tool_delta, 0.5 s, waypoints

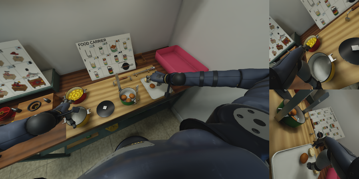R 138 529 420, 0 92 40, -89 -18 41, 62, tips 15 8 125, 24 85 126, 6 85 125, -10 41 65, -21 39 59. L -355 522 177, 1 100 -1, 44 -1 -90, 96, tips 15 35 108, 21 -128 109, 4 -129 110, -12 -129 106, -30 -123 86. Head -19 56. Camera 618, 0 83 56, 100 0 0

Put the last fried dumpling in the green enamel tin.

R500492523499499495500t500500500i500500500m500500500r500500500l500500500 L500500500t500500501i500500500m500500500r500500500l500499498
